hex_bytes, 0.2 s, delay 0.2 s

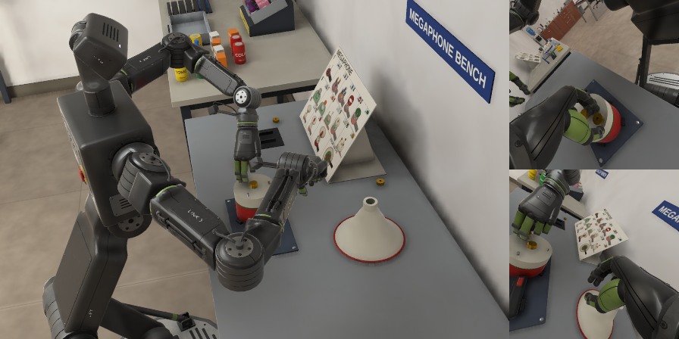R 55 961 1217, 6 98 20, 33 -21 92, 19, tips 15 30 124, 24 64 125, 6 64 125, -10 40 66, -21 39 59. L -119 1038 1395, -2 100 0, 9 0 100, 30, tips 15 -24 124, 23 -69 125, 6 -70 126, -10 -41 65, -22 -39 59. Base. Camera 1163, -5 59 80, 100 8 0

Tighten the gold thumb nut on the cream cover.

8058027FF800800800CB98008008008008008008008008008008008008008008007F67FE8017F67FF53CB00800800800800800800800800800800800800800800800800800800
